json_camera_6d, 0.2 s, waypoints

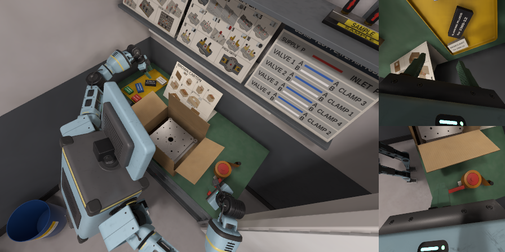R 104 303 885, -30 -5 95, 75 -64 20, 0. L -292 -398 1346, 33 43 84, -1 -89 46, 74. Base. Camera 2038, 11 -49 -87
{"right": {"position": [0.104, 0.303, 0.885], "rotation": [-0.596, -0.771, -0.224, 0.745, -0.635, 0.203], "gripper": 0.000}, "left": {"position": [-0.292, -0.398, 1.346], "rotation": [-0.944, 0.164, 0.285, -0.015, -0.886, 0.463], "gripper": 0.074}, "base": [0.000, 0.000, 0.000]}

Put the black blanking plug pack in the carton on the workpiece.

{"right": {"position": [0.104, 0.303, 0.885], "rotation": [-0.597, -0.771, -0.224, 0.745, -0.635, 0.203], "gripper": 0.000}, "left": {"position": [-0.323, -0.401, 1.389], "rotation": [-0.947, 0.174, 0.271, -0.029, -0.884, 0.467], "gripper": 0.074}, "base": [0.000, 0.000, 0.000]}
